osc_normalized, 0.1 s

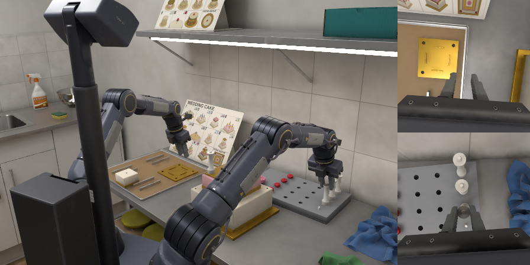R 689 -413 111, 33 -9 -94, -26 -97 0, 24. L 666 196 141, 24 -8 -97, -33 -94 0, 30. Base. Camera -573 -590 749, 82 47 -33, 48 -87 -3

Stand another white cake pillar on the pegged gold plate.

[0.000, 0.000, 0.043, 0.000, 0.000, 0.000, 1.00, 0.000, 0.000, 0.000, 0.000, 0.000, 0.000, 0.46, 0.000, 0.000, 0.000]
